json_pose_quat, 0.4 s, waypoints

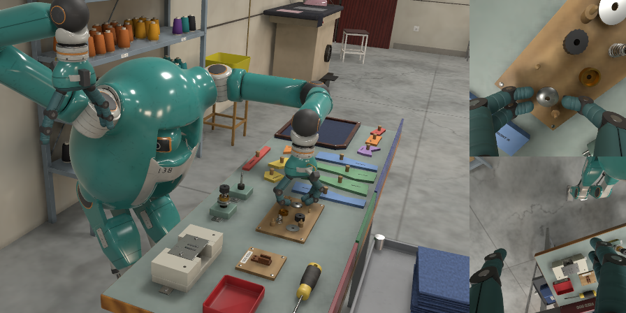R 285 -419 1126, 0 0 -100, 0 100 0, 126, tips 0 -75 146, 12 74 147, -12 74 147. L 532 81 861, 1 0 -100, -50 -87 0, 38, tips 0 28 129, 12 -27 131, -12 -27 131. Base. Camera 1158 -962 1495, -58 71 -39, 76 65 6
{"right": {"position": [0.285, -0.419, 1.126], "rotation": [0.000, 0.000, -1.000, 0.000], "gripper": 0.126, "thumb": [0.000, -0.075, 0.146], "index": [0.012, 0.074, 0.147], "middle": [-0.012, 0.074, 0.147]}, "left": {"position": [0.532, 0.081, 0.861], "rotation": [0.000, 0.966, -0.258, 0.004], "gripper": 0.038, "thumb": [0.000, 0.028, 0.129], "index": [0.012, -0.027, 0.131], "middle": [-0.012, -0.027, 0.131]}, "base": [0.000, 0.000, 0.000]}

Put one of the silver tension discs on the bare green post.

{"left": {"position": [0.532, 0.081, 0.856], "gripper": 0.033, "thumb": [0.000, 0.024, 0.129], "index": [0.012, -0.023, 0.131], "middle": [-0.012, -0.023, 0.131]}}
